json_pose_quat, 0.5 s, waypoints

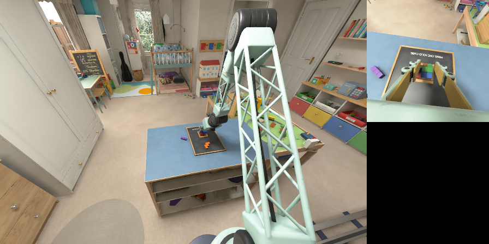R 858 -157 78, 61 0 -79, 0 -100 0, 52. Camera 64 193 816, 77 -15 -62, -19 -98 0
{"arm": {"position": [0.858, -0.157, 0.078], "rotation": [0.002, -0.947, 0.001, -0.322], "gripper": 0.052}}

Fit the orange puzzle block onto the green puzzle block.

{"arm": {"position": [0.815, -0.145, 0.115], "rotation": [-0.008, -0.943, 0.066, -0.325], "gripper": 0.055}}
